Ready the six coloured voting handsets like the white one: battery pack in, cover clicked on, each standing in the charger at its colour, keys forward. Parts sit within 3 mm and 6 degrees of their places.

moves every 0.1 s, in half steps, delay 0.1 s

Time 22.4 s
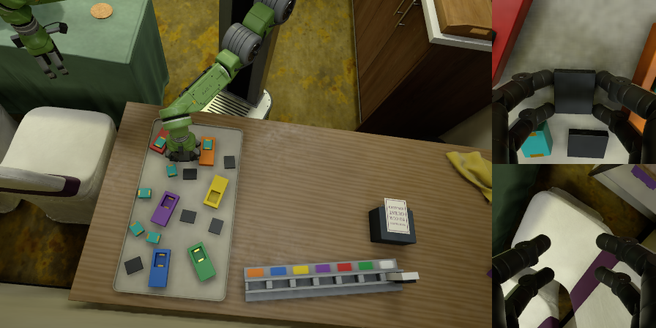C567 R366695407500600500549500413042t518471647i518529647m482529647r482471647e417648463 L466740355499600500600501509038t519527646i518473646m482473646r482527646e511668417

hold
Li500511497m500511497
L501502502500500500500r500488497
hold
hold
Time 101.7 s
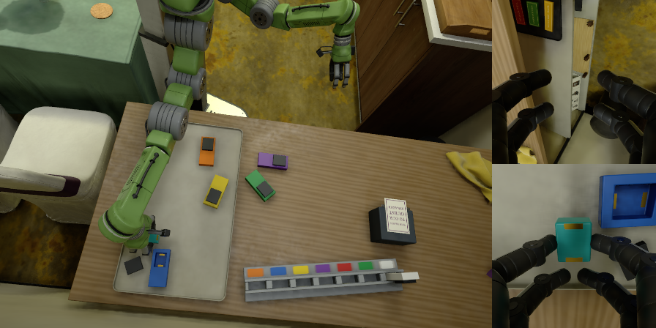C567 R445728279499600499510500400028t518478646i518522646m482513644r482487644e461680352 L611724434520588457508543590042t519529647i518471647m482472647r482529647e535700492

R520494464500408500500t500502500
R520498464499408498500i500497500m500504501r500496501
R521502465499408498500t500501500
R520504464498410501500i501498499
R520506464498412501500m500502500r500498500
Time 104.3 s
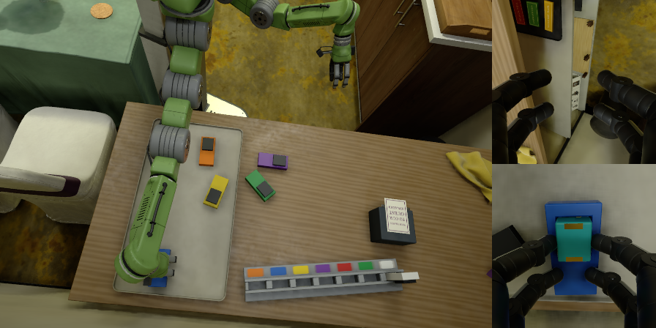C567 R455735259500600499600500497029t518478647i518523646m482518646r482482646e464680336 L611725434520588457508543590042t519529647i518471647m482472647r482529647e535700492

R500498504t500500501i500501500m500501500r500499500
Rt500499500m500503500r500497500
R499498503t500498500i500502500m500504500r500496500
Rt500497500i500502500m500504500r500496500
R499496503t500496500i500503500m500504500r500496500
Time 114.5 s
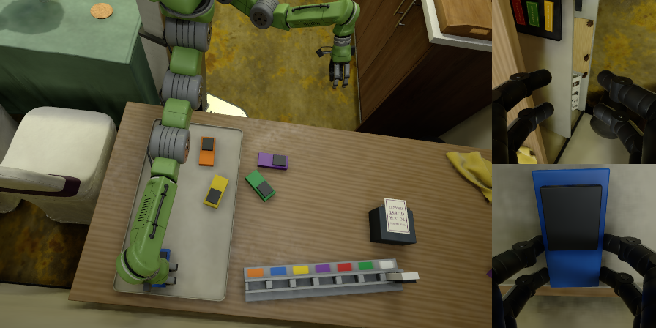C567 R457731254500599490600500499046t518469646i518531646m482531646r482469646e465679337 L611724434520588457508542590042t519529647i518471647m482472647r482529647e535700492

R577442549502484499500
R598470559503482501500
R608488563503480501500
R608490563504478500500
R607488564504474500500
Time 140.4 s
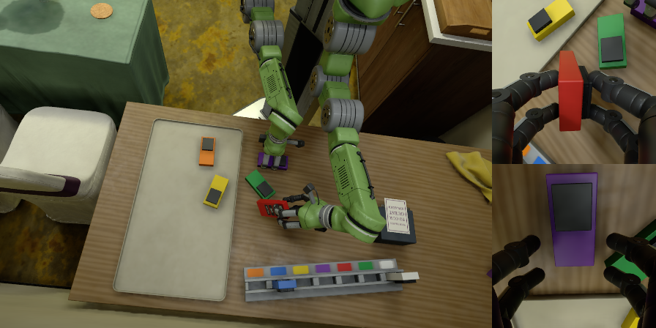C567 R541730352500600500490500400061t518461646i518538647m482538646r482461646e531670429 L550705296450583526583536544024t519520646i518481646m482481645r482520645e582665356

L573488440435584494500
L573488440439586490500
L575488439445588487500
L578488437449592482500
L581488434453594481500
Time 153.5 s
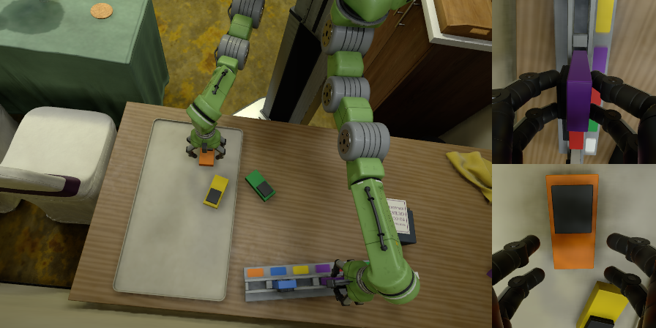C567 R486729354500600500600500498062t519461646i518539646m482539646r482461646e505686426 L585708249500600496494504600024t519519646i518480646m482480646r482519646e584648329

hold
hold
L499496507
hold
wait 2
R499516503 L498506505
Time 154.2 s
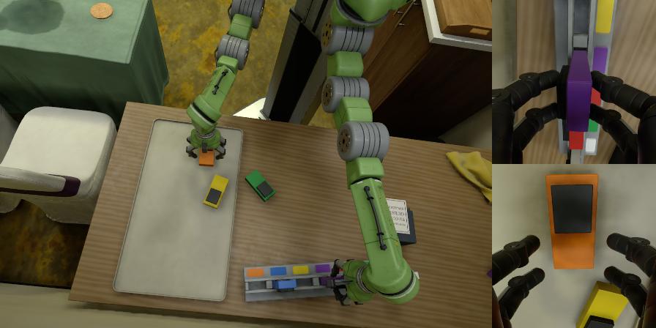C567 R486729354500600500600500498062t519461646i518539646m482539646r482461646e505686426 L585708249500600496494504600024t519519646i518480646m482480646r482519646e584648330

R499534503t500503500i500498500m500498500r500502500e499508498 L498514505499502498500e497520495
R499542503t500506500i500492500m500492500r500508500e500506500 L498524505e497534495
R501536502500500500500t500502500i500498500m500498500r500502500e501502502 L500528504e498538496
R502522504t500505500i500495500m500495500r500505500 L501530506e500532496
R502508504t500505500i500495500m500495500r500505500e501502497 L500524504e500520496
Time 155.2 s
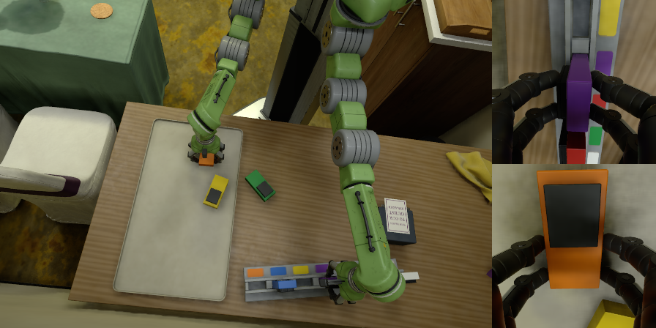C567 R486739353500600500600500498048t519468646i518532646m482532646r482468646e506689427 L585717249501600495495505600024t519519646i518480646m482480646r482519646e583658330

Rr500532489
R502496504t500522493 L501500506t500484493i500523490m500523490r500477490
R502480504 Lt500495499i500508498m500508498r500492498
R499460503499506498500 L501498506t500501500i500499500m500499500r500501500
R496442500497532495500 Lt500501500i500499500m500499500r500501500
R491438500496560491500 Lt500502500i500499500m500499500r500502500
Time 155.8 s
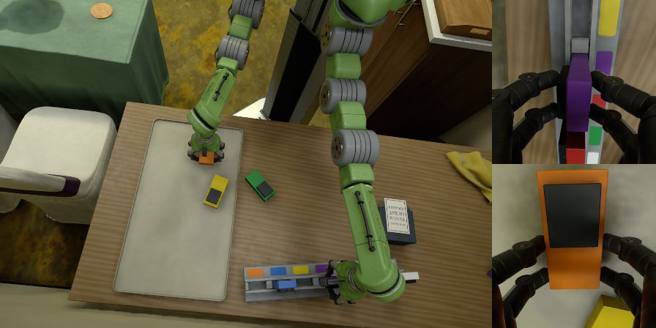C567 R486733353501600500600499493046t519469646i518531646m482531646r482469646e505685427 L585717249501600495495505600027t519521646i518478646m482478646r482521646e583658330

R484446499497580488500 Lt500502500i500498500m500499500r500502500
R477456498499590485500 Lt500506500i500495500m500495500r500506500
R473464495500592482500 L500496504t500507500i500492500m500492500r500508500
R471472494501592479500 L500490504t500506500i500494500r500506500
R469476495503592479500 L500472504m500496500e498490492
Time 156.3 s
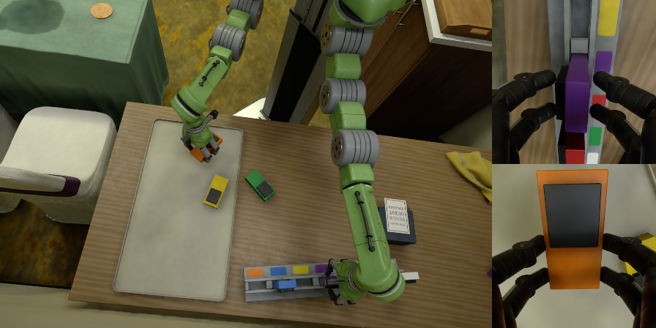C567 R481722352511599493566487426046t519469646i518531646m482531646r482469646e499674428 L585717249501600495495505600040t519528646i518472646m482473646r482527646e583658330

R469476495505590478500e470472497 L495456507501498502500e496488493
R469476495506590477500 L469450519503494510500r500501500
R467478496510590475500e469474495 L441460533507488519500e487490506
R465472492512586474500e465478488 L415476544510484526500e482498509
R463474493513580476500e466482490 L399498549515482531500e478510511
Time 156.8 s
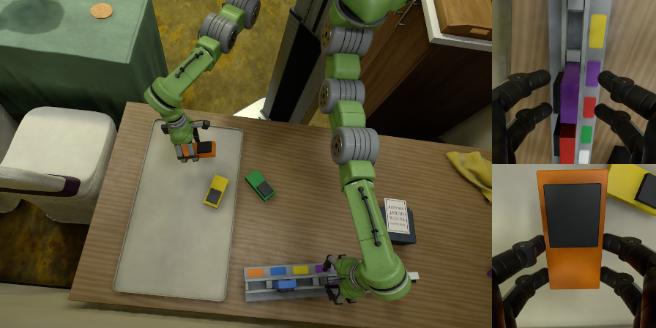C567 R472716349524596485486488402046t519469646i518531646m482531646r482469646e491667427 L576708253492600498489501599044t519530646i518470646m482470646r482530646e581657332

R468478493511564481500e471484492 L392510553521480534500e480512510
R476482496506544486500e479488493 L392510553526478536500e483512506
R488490499503522492500e487496495 L395510554531476536500e485514505
L395508558534476537500e483520502
R502496504 L397504563540478536500e485520505
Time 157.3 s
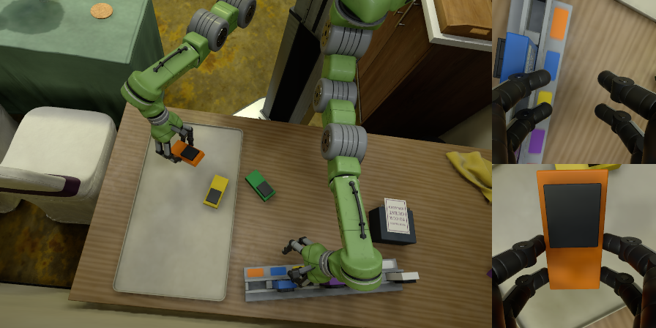C567 R466712347529594481446500416046t519469646i518531646m482531646r482469646e486665425 L547710266462592514472475593044t519530646i518470646m482470646r482530646e576661335

L401506571543480534500e484526503
L406502577547482533500e484534508
L412500583550486529500e484538512
L419496590553490526500e481538516
L425494597555492522500e481540525
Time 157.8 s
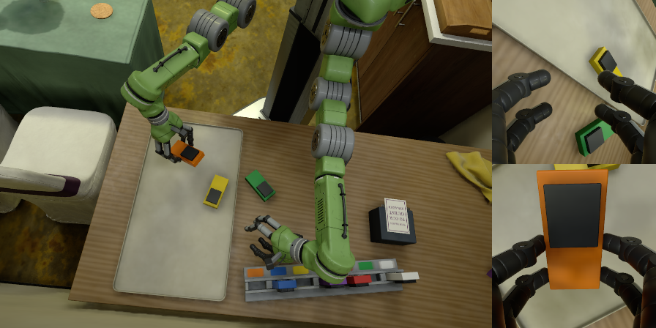C567 R466712347529594481446500416046t519469646i518531646m482531646r482469646e486664426 L519710288435564540472430566044t519530646i518470646m482470646r482530646e572670339

L427494600556494519500
L428494599554498516500e476540532
L428492599551502513500e473546536
Re498500496 L427492600548504512500e471540536
L427490598545504509500
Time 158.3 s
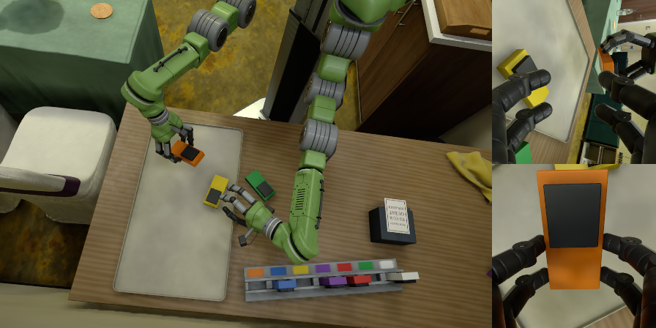C567 R466712347529594481446500416046t519469646i518531646m482531646r482469646e486665425 L499707313428531561481405526044t519530646i518470646m482470646r482530646e566681350

L433494595538506506500e473532540
L448494576529506504500
L465496552518504505500
L482496527510502502500
L495498512
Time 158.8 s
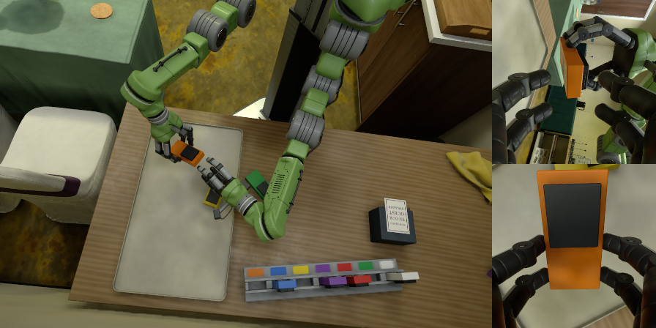C567 R466712347529594481446500416046t519469646i518531646m482531646r482469646e486665425 L487706330429515569485401505044t519530646i518470646m482470646r482530646e561686358

hold
hold
L485502519
L468506535501498502500t500498500i500502500m500502500r500498500
L462506541i500504500m500504500r500496500
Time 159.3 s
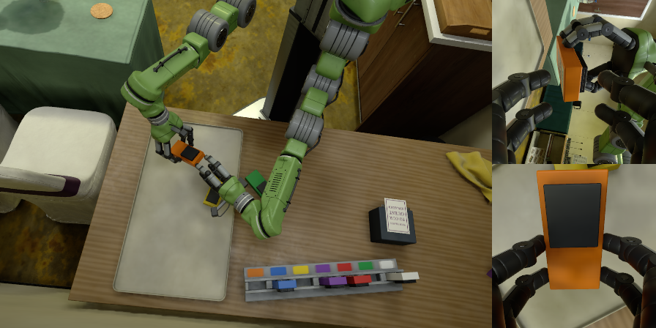C567 R466712347529594481446500416046t519469646i518531646m482531646r482469646e486665425 L485707332429514569485401505044t519530646i518470646m482470646r482530646e560688360

L465506537t500491498i500513497m500513497r500487497
L479504526t500496500i500503500m500503500r500497500
L491502513t500496501i500504501m500504501r500497501
L498498505t500502501i500501502m500501502r500503502
Li500503501m500503501
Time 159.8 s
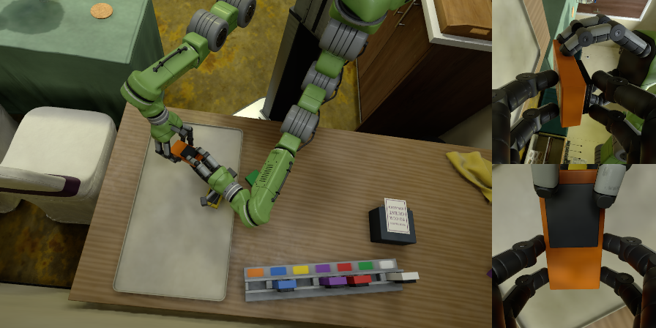C567 R466712347529594481446500416046t519469646i518531646m482531646r482469646e486665425 L479708338429513569485401504031t519524647i518477646m482477646r482524646e559691364

Lt500499500r500499500
Lt500489497i500513495m500513495r500486495
Lt500480494i500524490m500524490r500474490
Lt500476490i500531484m500531484r500468485
Lr500470486
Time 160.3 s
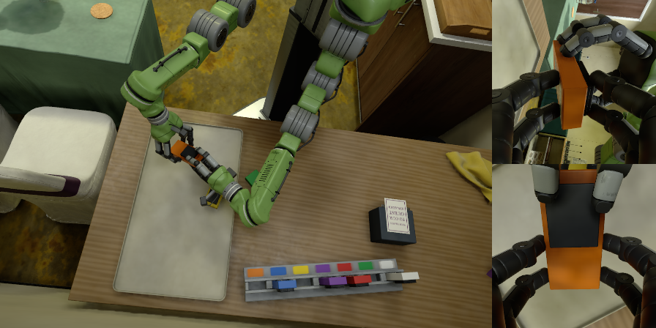C567 R466712347529594481446500416046t519469646i518531646m482531646r482469646e486665425 L478708338429514569485401504024t519521646i518481646m482481646r482521646e559691364

Lt500479491r500471487
hold
L503496501m500530486
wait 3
R502500504t500511497i500483495m500483496r500517496
R502498504t500501500i500499500m500499500r500501500 L504496500
R502498504t500499500i500501500m500501500r500499500
Rt500498500i500501500m500501500r500499500
Rt500498500i500501500m500501500r500498500
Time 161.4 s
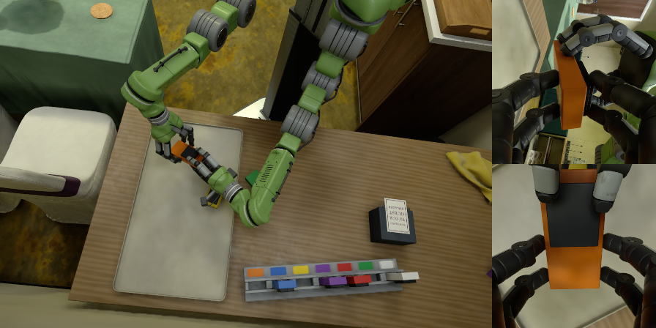C567 R466712347529594481446500416050t519467646i518534646m482533646r482467646e486665425 L479708338429514569485401504024t519520646i518481646m482481646r482521646e559690364

R500494504t500498500i500502500m500502500r500498500
R494474510t500495500i500506500m500506500r500494500
R487450515 L505498502498500501500
R484438517i500504500e487468500 L519500493493502504500
R483440515t500498500e487468500 L533502477482502509500
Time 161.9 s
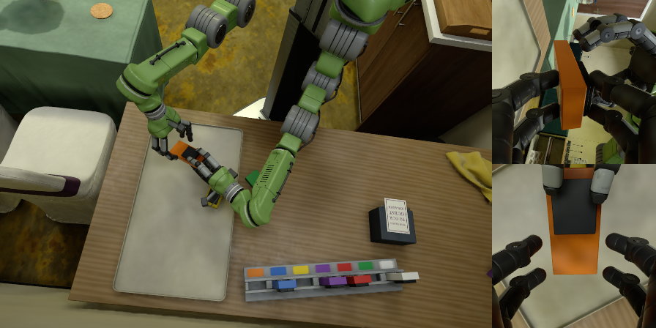C567 R464704349529594481446500416061t519462646i518539646m482538646r482461646e485660426 L481708337429514569486401506024t519520646i518481646m482481646r482521645e559690363

R489462510 L545500451457504521500
L551494431430510534500
L550490424415514539500
L543488428409518538500
L536488436410524535500
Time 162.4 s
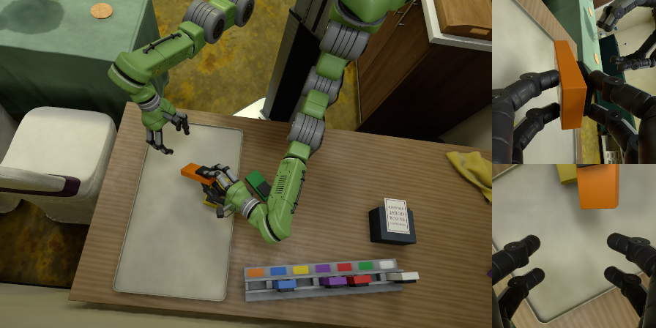C567 R462699349529594481446500416062t519461646i518539646m482539646r482461646e484657426 L494708317428537559520430568024t519520646i518481646m482481646r482521645e563687355

L533486440409528533500
L533488444410532530500
L533488444411538528500
L531488445412542525500
L530488448415546522500
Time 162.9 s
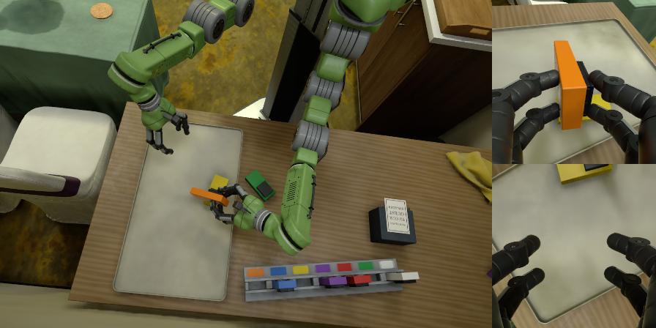C567 R462699349529594481446500416062t519461646i518539646m482539646r482461646e484657426 L501706302432558545554499584024t519520646i518481646m482481646r482521645e564685347

L529490450415550517500
L527488451417552512500
L527488451419556508500
L528488448420562505500
L528490448422564500500e492484479
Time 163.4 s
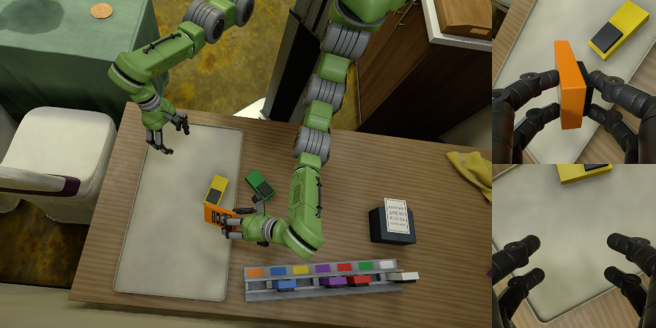C567 R462699349529594481446500416062t519461646i518539646m482539646r482461646e484657426 L509705287443578525582552525024t519520646i518481646m482481646r482521645e564683341

L528490448425566497500e492482484
L528488448429570490500t500478490i500530486
L530488448431572487500
L530488443436574482500
L533490440439576476500
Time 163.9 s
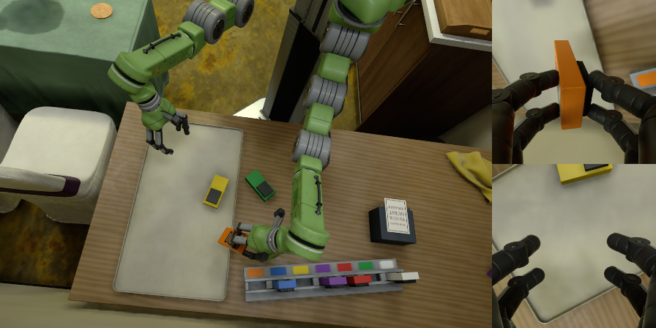C567 R462699349529594481446500416062t519461646i518539646m482539646r482461646e484657426 L517703271459591502573534441024t519520646i518480646m482481646r482521645e562679337

L536488436442578473500
L537488431447578468500
L540492423452574466500
L542500422459568466500
L533518444474542479500
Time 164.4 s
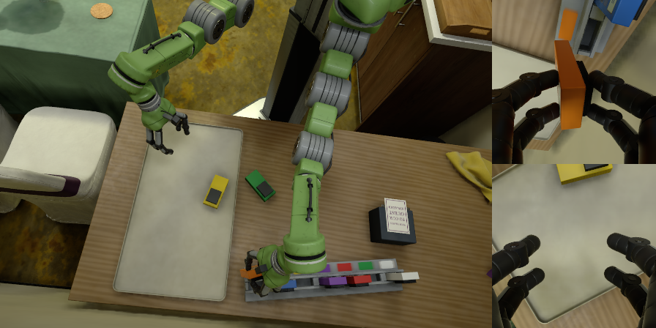C567 R462699349529594481446500416062t519461646i518539646m482539646r482461646e484657426 L529703248481596481512483402024t519520646i518480646m482481646r482520645e560669331

L519530471489514492500
L507522492
L501506502
hold
hold
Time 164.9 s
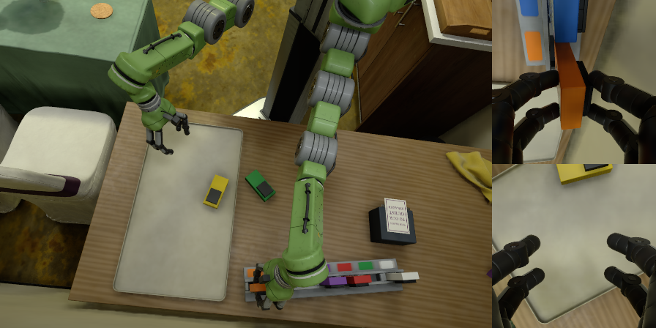C567 R462699349529594481446500416062t519461646i518539646m482539646r482461646e484657426 L530707245482596479510480402024t519520646i518480646m482481646r482520645e561668331

hold
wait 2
L499496507
hold
hold
L500496504
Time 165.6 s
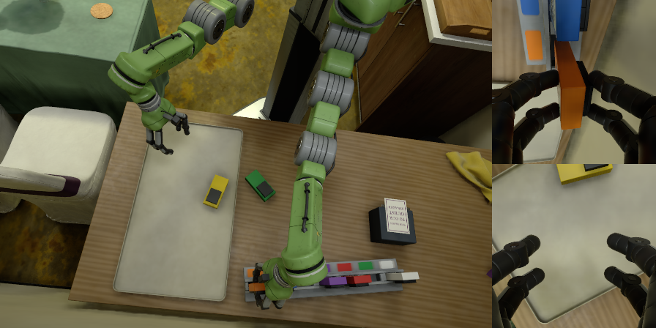C567 R462699349529594481446500416062t519461646i518539646m482539646r482461646e484657426 L530707245482596479510480402024t519520646i518480646m482481646r482520645e561668331

hold
L503500505
L504508507504502498500
L503518505
L500524504502502499500
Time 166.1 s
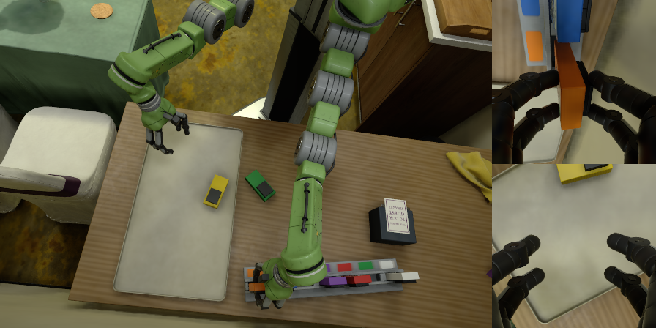C567 R462699349529594481446500416062t519461646i518539646m482539646r482461646e484657426 L530709246483597480509482402024t519520646i518480646m482481646r482520645e561668331

L501530506
L503528505500500500500
L503522505
L501512506
L500504504
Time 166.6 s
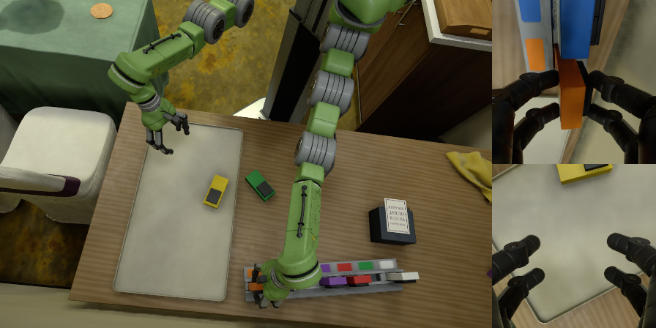C567 R462699349529594481446500416062t519461646i518539646m482539646r482461646e484657426 L530716246483597481509483402024t519520646i518480646m482481646r482520645e561670331

L500498504
hold
hold
hold
R521506498501502502500 Lt500489496i500516494m500516494r500485495
R546514493504504503500 Lt500499500i500501500m500501500r500499500
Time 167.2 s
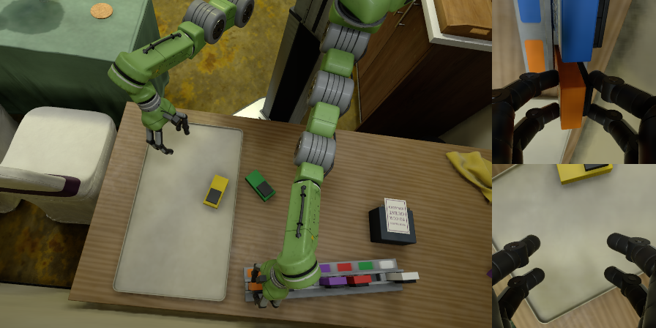C567 R463699349529594481446500416062t519461646i518539646m482539646r482461646e485658426 L530717246483597481509483402024t519520646i518480646m482481646r482520645e561670331

R580528486507508505500 Lt500501500i500499500m500499500r500501500
R603536479509510509500 Lt500501500i500499500m500499500r500501500
R615542475511512513500 Lt500502500i500499500m500499500r500502500
R616542473513514514500e570526475 Lt500502500i500498500m500498500r500502500e499494498
R617542474513516514500 L501496506t500507500i500492500m500492500r500507500
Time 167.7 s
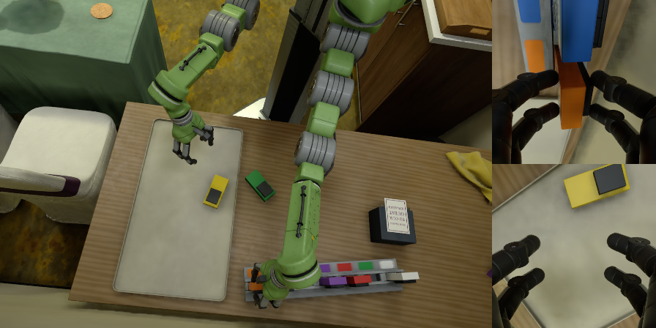C567 R489710343519597488437502422062t519461646i518539646m482539646r482461646e501665423 L530717246483597481509483402030t519524646i518477646m482478646r482524646e561670331

R618542473513516514500 L500490504
R618542473512516516500 L500470504
R618542473510516515500 L504450509501496502500
R613546476509514514500 L519436526502474508500
R603548479508512512500 L539436548506448517500
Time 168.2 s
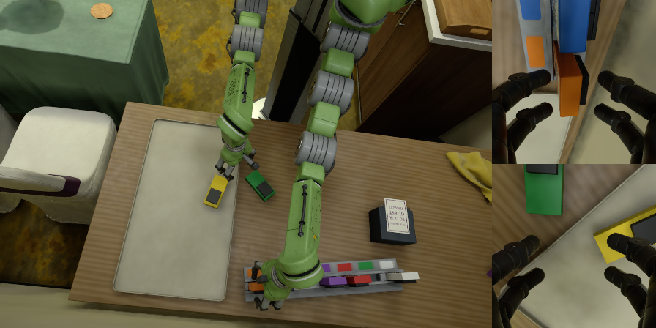C567 R517721336505600497427502431062t519461646i518539646m482539646r482461646e520665414 L531710246482597481512483402044t519530646i518470646m482470646r482530646e562671332

R575546486504510509500 L559460571510426526500
R539538494500506504500 L576490588515414531500
R513524500 L580506595518406533500
R502506504 L576506592522406536500
L570506584522416536500
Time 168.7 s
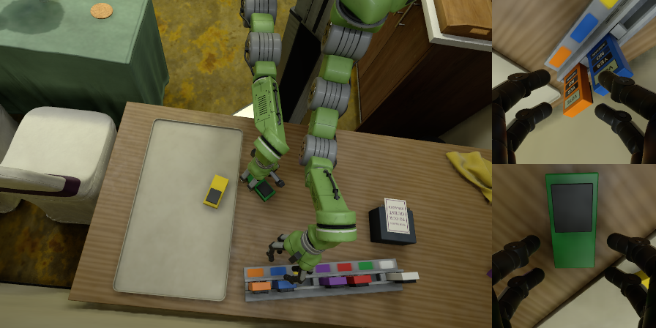C567 R531730332500600500423500436062t519461646i518539646m482539646r482461646e527664410 L548704266474593473577503436044t519530646i518470646m482470646r482530646e574694345

R500498504498500501500 L565506575520426532500
L567508574522428532500
L574508584523426533500
L572506583522436532500
L555504567516454523500
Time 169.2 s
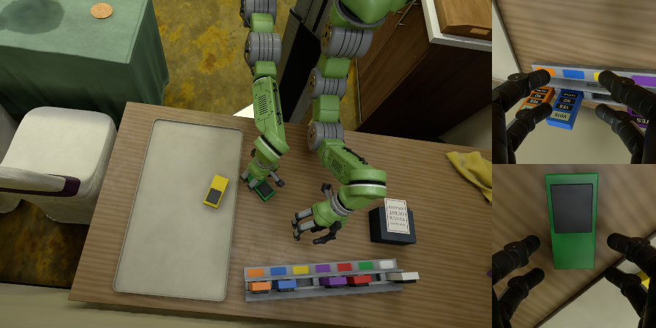C567 R531731332499600500423499436062t519461646i518539646m482539646r482461646e527664410 L566705286467589468593536502044t519530646i518470646m482470646r482530646e585701366

L534502541511474513500
L514502520
L504502507503498501500
L501500502
hold
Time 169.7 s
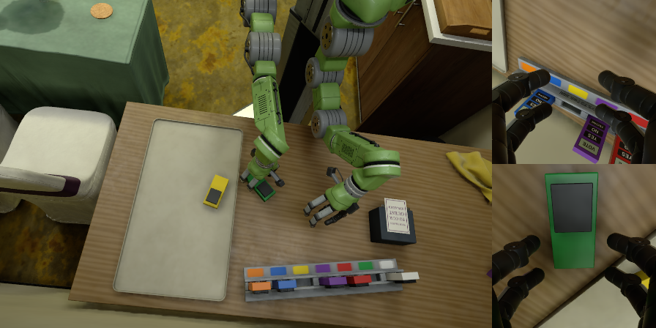C567 R531731332499600500423499436062t519461646i518539646m482539646r482461646e527664410 L572706293465588467588543520044t519530646i518470646m482470646r482530646e587701372

hold
R501516506e500510496
R501534506501500497500t500502500i500497500m500498500r500503500
R500540504t500506500i500492499m500492500r500508500
R501532502t500502500i500498500m500498500r500502500
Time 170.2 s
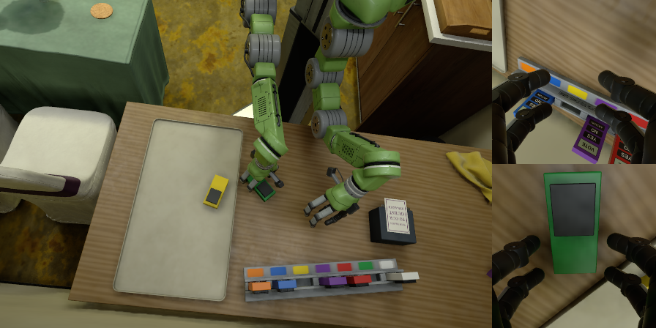C567 R531735333500600500423501436060t519462646i518538646m482538646r482462646e526666410 L572706293465588467588543520044t519530646i518470646m482470646r482530646e587701372

R500522504t500505500i500495500m500495500r500505500
R501510506t500504501i500496501m500496501r500504501
R502500504498500501500
Rt500501500i500498500m500498500r500501500
R500500504t500509498i500485497m500486497r500514497
